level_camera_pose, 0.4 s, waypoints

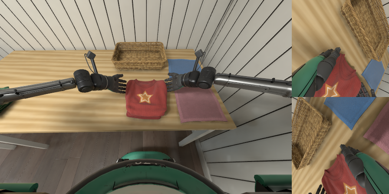R 69 367 374, -95 21 25, 31 80 51, 30, tips 55 104 74, 27 144 97, 4 154 102, -18 144 97, -40 123 85. L -70 364 359, 94 22 26, 33 -79 -52, 30, tips 55 -104 74, 27 -144 97, 5 -153 102, -18 -145 97, -39 -123 85. Base. Head 0 49. Camera 499, 0 82 57, 100 0 0
R517592344405521525531580551030t500500500i500500500m500500500r500500500l500500500 L483591340594522526533421448030t500500500i500500500m500500500r500500500l500500500 B500500500 E500500

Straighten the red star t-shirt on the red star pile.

R515590344406524525533579551029t500500501r500499500 L485590340593525526535422448030t500500501r500501500
